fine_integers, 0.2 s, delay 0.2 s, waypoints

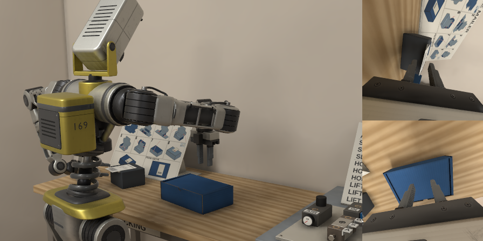R 488 -19 154, 1 0 -100, -1 -100 0, 40. L 305 392 79, 96 -17 -21, 21 -4 98, 30. Base. Camera -741 -1299 617, 65 74 -17, 75 -66 -2
48783,-1867,15427,-31413,229,-87,4017,30496,39247,7922,14496,12210,9880,2999,0,0,0

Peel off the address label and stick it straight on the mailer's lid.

48792,-1840,15517,-31412,228,-85,4017,32415,38865,7912,14530,12150,9836,2999,5,6,0
